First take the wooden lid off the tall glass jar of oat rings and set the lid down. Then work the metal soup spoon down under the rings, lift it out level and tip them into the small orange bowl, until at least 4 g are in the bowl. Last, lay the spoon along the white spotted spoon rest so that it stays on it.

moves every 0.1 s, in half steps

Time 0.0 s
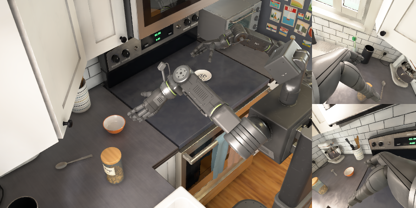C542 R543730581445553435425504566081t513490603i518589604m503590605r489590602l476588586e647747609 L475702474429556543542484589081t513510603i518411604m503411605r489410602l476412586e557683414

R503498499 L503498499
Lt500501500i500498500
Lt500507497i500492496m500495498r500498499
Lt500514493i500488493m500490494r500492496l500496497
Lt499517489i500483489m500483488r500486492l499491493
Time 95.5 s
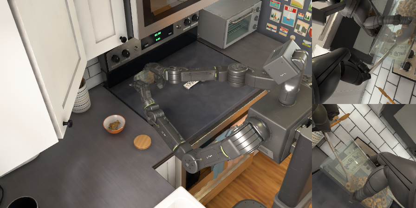C542 R479775607462582543440443557076t513494604i517584605m503582607r489583603l477589585e586749569 L463769583422501563469586459000t513468604i518457606m504457604r490460602l477460592e533801486

L527510527
L519506516
L514502509
hold
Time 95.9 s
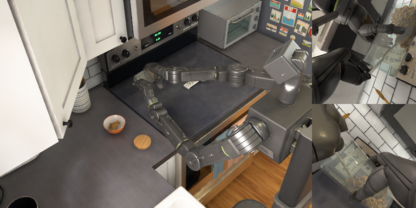C542 R479775607462582543440443557076t513494604i517584605m503582607r489583603l477589585e586749569 L466771586422502563470587461000t513467604i518457606m504457604r490460601l477460592e536802489

hold
hold
hold
hold
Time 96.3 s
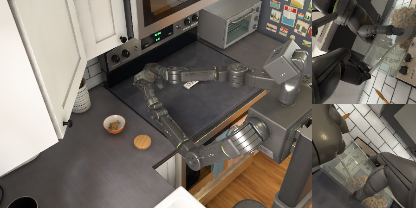C542 R479775607462582543440443557076t513494604i517584605m503582607r489583603l477589585e586749569 L466771586422502563470587461000t513467604i518457606m504457604r490460601l477460592e536802490

hold
hold
L503500499504500497500
L502504496507500495500
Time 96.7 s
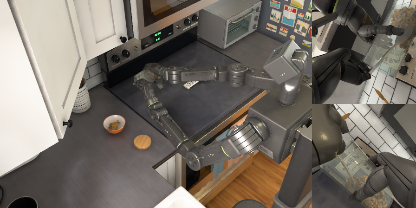C542 R479775607462582543440443557076t513494604i517584605m503582607r489583603l477589585e586749569 L466771586422502563470587461000t513468604i518457606m504457604r490460601l477460592e536802490

L498508495513500491500
L497512492518500486500t501475488m500502499
L496514489519500485500
L496514489520500483500
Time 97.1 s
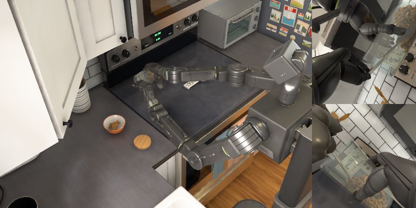C542 R479775607462582543440443557076t513494604i517584605m503582607r489583603l477589585e586749569 L465772586423501563474591467000t513468604i518457606m504457604r490460602l477460592e538802492

L495514488522500482500
L493512488522500482500
L492510485522500482500
L489508481522500482500
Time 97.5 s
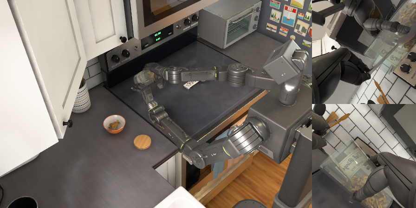C542 R479775607462582543440443557076t513494604i517584605m503582607r489583603l477589585e586749569 L463775584423502564484596478000t513468604i518457606m504457604r489459602l477460592e541803494

L486506478522500482500
L484502474519500485500
L478498467514500489500
L472494462
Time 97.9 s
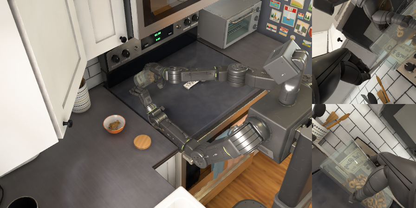C542 R479775607462582543440443557076t513494604i517584605m503582607r489583603l477589585e586749569 L461776580423501564492599489000t513467604i518457606m504457604r489459602l477460592e542803494

L466490455504498497500
L464488451
L462488450
L461488448
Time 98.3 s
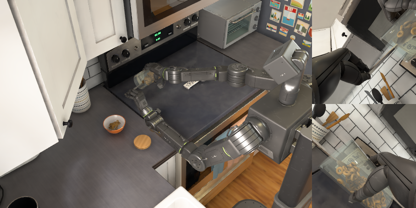C542 R479775607462582543440443557076t513494604i517584605m503582607r489583603l477589585e586749569 L455775573423502564494599490000t513467604i518457606m504457604r489459602l477460592e539804490

L461490448
L459490447
L459492447
L460494445
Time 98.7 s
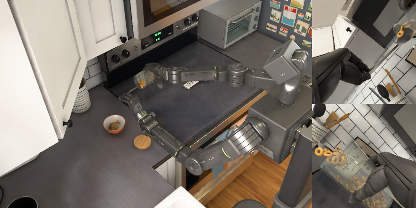C542 R479775607462582543440443557076t513494604i517584605m503582607r489583603l477589585e586749569 L449774566423502564494599490000t513467604i518457606m504457604r489459602l477460592e535803484

L460496445
L460496445
L457500446500498500500
L459504447
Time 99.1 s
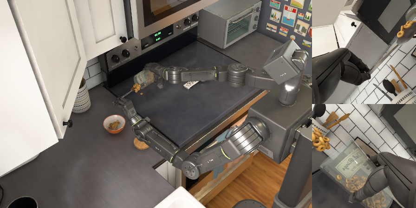C542 R479775607462582543440443557076t513494604i517584605m503582607r489583603l477589585e586749569 L443774558423501563494599490000t513467604i518457606m504457604r489459602l477460592e530802478

L459510447500496500500
L461514448497494501500
L459516447
L460516449497494501500
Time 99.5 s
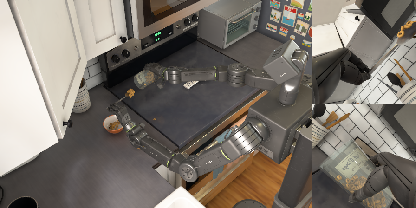C542 R479775607462582543440443557076t513494604i517584605m503582607r489583603l477589585e586749569 L435776549421502562494599489000t513467604i518457606m504457604r489459602l477460592e527800474

L458514449498494499500
L460514449498494499500
L461516448498494499500
L461516448497494501500
